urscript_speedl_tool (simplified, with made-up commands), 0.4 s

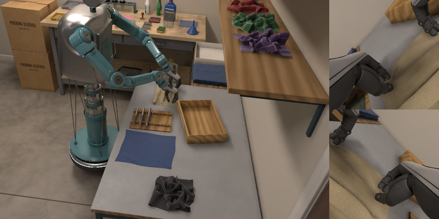R 117 1144 1654, 2 100 0, 100 -2 -6, 12, tips 15 31 124, 21 58 126, 5 58 126. L 142 1144 1823, 2 100 -1, -98 2 20, 11, tips 15 -31 125, 21 -56 126, 4 -58 125. Base. Camera 1960, 4 59 80, 100 -6 0

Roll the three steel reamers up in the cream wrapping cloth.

right: speedl(in_tool([0.002, -0.012, 0.000, 0.00, 0.00, 0.00]), a=5)
right: rq_move(255)
right: set_thumb([0.000, 0.015, 0.000])
right: set_index([0.000, -0.018, -0.003])
right: set_middle([0.000, -0.019, -0.002])
left: speedl(in_tool([0.000, 0.013, 0.000, 0.00, 0.00, 0.00]), a=5)
left: rq_move(255)
left: set_thumb([0.000, -0.017, 0.001])
left: set_index([0.000, 0.015, -0.003])
left: set_middle([0.000, 0.015, 0.000])
set_base([0.000, 0.000, 0.000])
